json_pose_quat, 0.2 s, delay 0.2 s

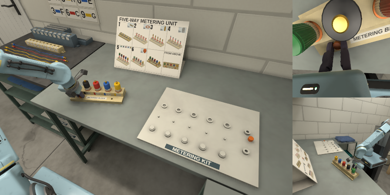R 517 268 32, 30 5 -95, 17 -99 0, 16. Base. Camera 118 -313 599, 63 33 -70, 42 -91 -5
{"arm": {"position": [0.517, 0.268, 0.032], "rotation": [0.013, -0.985, -0.083, -0.154], "gripper": 0.016}, "base": [0.000, 0.000, 0.000]}

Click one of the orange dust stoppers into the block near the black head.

{"arm": {"position": [0.517, 0.268, 0.034], "gripper": 0.031}}
